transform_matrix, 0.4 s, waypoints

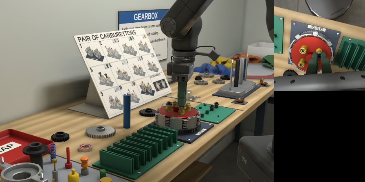R 285 -279 93, 1 0 -100, 39 92 0, 8. Base. Camera 544 720 394, -12 -96 -26, -99 12 1
matrix: -0.921 0.390 0.005 0.285 0.390 0.921 0.001 -0.279 -0.005 0.003 -1.000 0.093; gripper: 0.008
base: 0.000 0.000 0.000

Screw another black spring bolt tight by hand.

matrix: -0.869 0.496 0.002 0.285 0.496 0.869 0.004 -0.280 0.000 0.005 -1.000 0.094; gripper: 0.000
